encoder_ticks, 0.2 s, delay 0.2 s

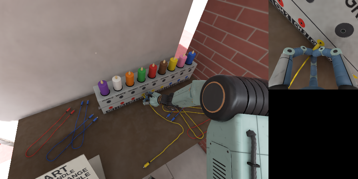R joints -26 45 102 105 32 -58, 472 404 51, 20 71 -67, 97 -25 2, 0, tips 0 -9 134, 4 3 131, -8 6 134. Torso joints 270. Base. Head 30 51. Camera 38 248 714, 54 32 -78, 51 -86 0
1751,2558,3211,3240,2414,1383,0,0,-9,134,4,3,131,-8,6,134,270,0,0,2048,2394,2628

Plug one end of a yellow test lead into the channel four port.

1744,2568,3187,3225,2406,1408,2,0,6,122,-9,-5,119,10,-6,117,270,0,0,2048,2394,2628
